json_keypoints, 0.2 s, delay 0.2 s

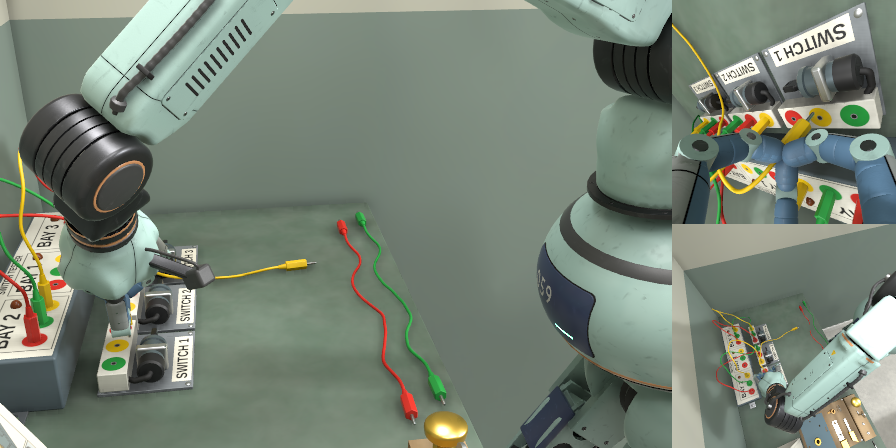R 570 41 80, 5 -57 -82, 82 49 -29, 1, tips 0 -8 133, 6 4 130, -7 7 134. Base. Camera 455 749 483, -14 -90 -42, -99 15 0
{"arm": {"points": [564.0, 109.0, 178.5, 561.2, 35.6, 83.1, 578.3, 45.9, 77.0], "thumb": [0.0, -8.4, 133.0], "index": [6.4, 3.6, 129.7], "middle": [-6.9, 6.6, 133.6]}, "base": [0.0, 0.0, 0.000]}

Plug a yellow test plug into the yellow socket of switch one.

{"arm": {"points": [563.8, 108.7, 175.0, 562.9, 35.8, 79.1, 579.5, 45.6, 73.6], "thumb": [0.0, -2.0, 128.7], "index": [3.4, 1.6, 127.7], "middle": [1.1, -0.9, 126.8]}, "base": [-0.1, -0.1, 0.000]}
